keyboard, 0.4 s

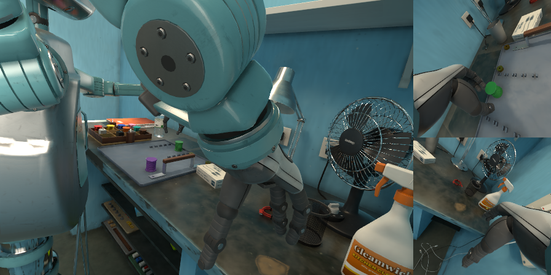R 75 170 205, 0 100 0, 86 0 50, 96, tips 15 -12 123, 21 106 124, 4 106 125. L -143 273 1070, 0 100 -1, -100 0 -8, 43, tips 15 -18 124, 21 -76 125, 4 -76 126. Base. Camera 376, 3 25 97, 99 -13 0

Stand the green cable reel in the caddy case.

L> d34 f25 s5 e4
